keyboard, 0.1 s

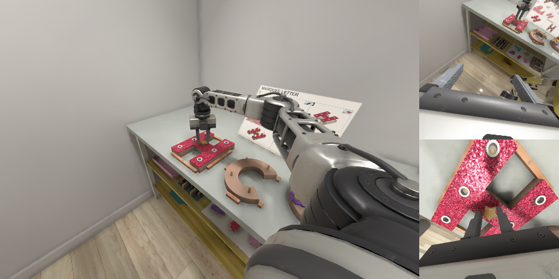R -30 346 554, 0 100 0, 99 0 16, 33. L -449 183 -96, 23 56 80, 96 0 -28, 110. Base. Head -44 32. Camera 404, 0 52 85, 100 0 0

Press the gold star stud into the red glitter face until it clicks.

R> f3 x10
